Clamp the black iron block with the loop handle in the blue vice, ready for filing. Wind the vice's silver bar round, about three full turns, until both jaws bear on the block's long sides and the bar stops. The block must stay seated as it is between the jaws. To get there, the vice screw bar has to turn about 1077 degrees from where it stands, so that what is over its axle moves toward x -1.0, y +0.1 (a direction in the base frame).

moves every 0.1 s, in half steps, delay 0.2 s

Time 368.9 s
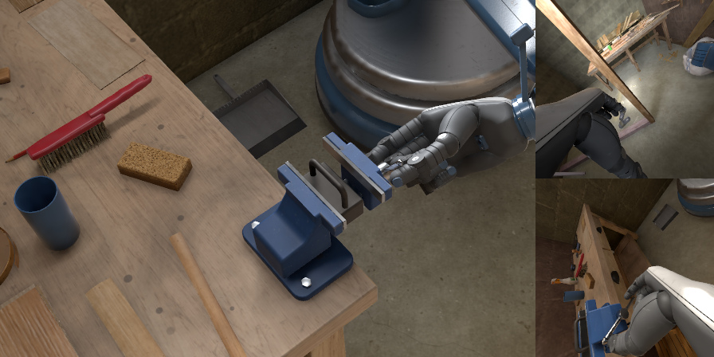C554 R512722405417502444460568561059t521512677i522621678m509562605r486557593l470555585e528676512 L624681503500600501436500577136t521516675i530352677m506351678r482350673l460353646e615683617

R500498502485498490500
R500496502485498490500t505501500i497501499
R500496500485500490500t508501500
R500498500483500488500t512502501e485504508
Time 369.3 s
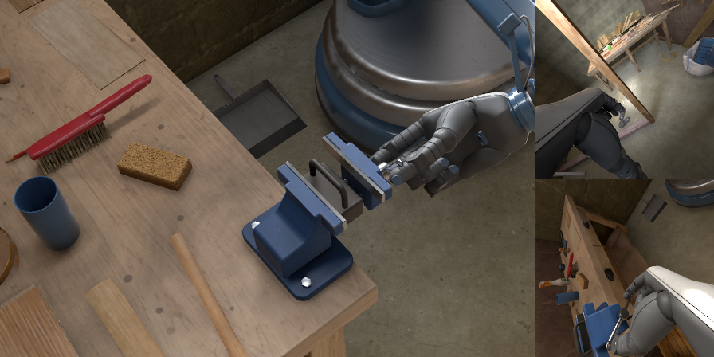C554 R512722405418503443466577553059t515511676i525621679m509562605r486557593l470555585e526677515 L624681503500600501436500577136t521516675i530352677m506351678r482350673l460353646e615683617

R500498500480498486500t515501501
R500498498478498484500t518501502
R502498498476500484500t521501502i493503500
R502498498474500483500t525501502i491503500
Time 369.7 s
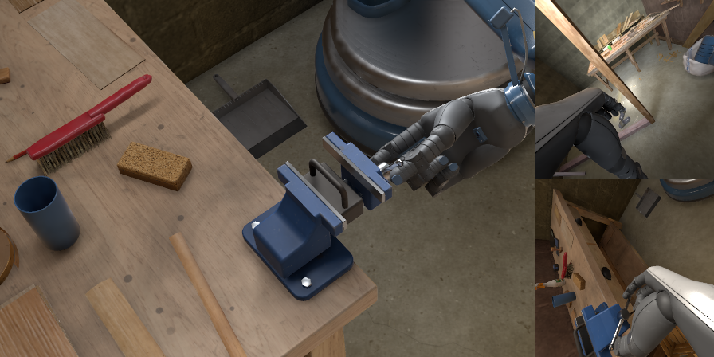C554 R512722406418503443469582549058t510512675i527619678m509562605r486557593l470555585e524678517 L624681503500600500436500577136t521516675i530352677m506351678r482350673l460353646e615683617

R500498496472500481500t527501501i489503499
R500498496470498479500t530500501i487503499
R500498496467498477500t533500501i486503498
R501498494465498476500t535500501i484504498
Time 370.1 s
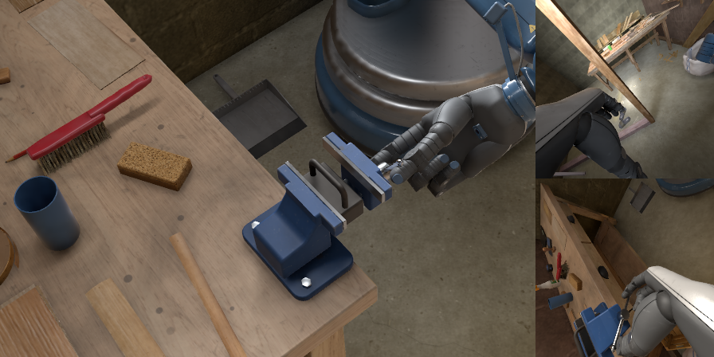C554 R512722406418503443473586544056t506513675i530619679m509562605r486557593l470555585e523679518 L624681503500600500436500577136t521516675i530352677m506351678r482350673l460353646e615683617

R501498494461498474500i483505498
R501498494459500472500t537500502i481505498
R499498494457500472500t538499502i479505497e474510537
R499498494457498472500i476505497
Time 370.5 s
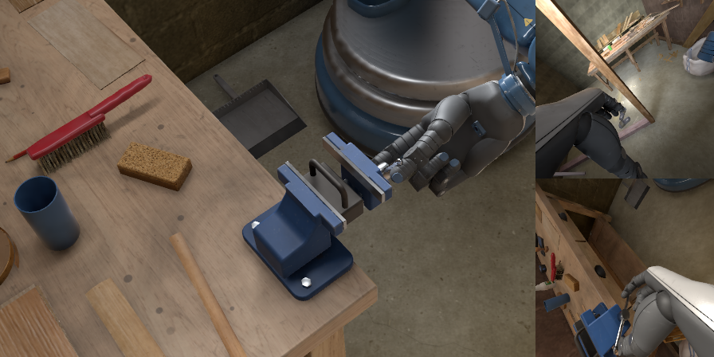C554 R512722406418504443477589539054t503515674i532619679m509562605r486557593l470555585e522679521 L624681503500600500436500577136t521516675i530352677m506351678r482350673l460353646e615683617

R497500494457498470500t540497502i472505496e464510538
R497498494454498469500t541496502
R497498494454498469500t542495502
R498498496455500471500
